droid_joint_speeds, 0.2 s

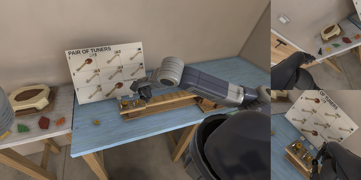R joints 80 81 -76 125 63 -81 47, 421 -282 951, 0 0 -100, 100 -7 0, 6, tips 17 32 107, 18 62 108, 7 44 68, -10 41 61, -22 40 54. L joints -14 105 67 105 -72 -107 -84, 423 389 1068, 0 0 -100, -100 0 0, 96, tips 15 12 123, 21 -106 124, 4 -106 125, -13 -107 122, -28 -104 102. Torso joints 504. Base. Camera 102 -45 1370, 62 -39 -68, -53 -85 0

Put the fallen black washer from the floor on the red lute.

[-0.53, -0.08, -0.36, -0.34, -0.65, -0.13, 0.79, 1.00, 0.000, 0.000, 0.000, 0.000, 0.000, 0.000, 0.000, 0.000, 0.000, 0.000, 0.000, 0.000, 0.000, 0.000, 0.000, 0.00, 0.00, 0.00, 0.01, 0.00, -0.01, -0.01, 0.00, 0.000, 0.000, 0.000, 0.000, 0.000, 0.000, 0.000, 0.000, 0.000, 0.000, 0.000, 0.000, 0.000, 0.000, 0.000, 0.001, 0.000, 0.000, 0.00]
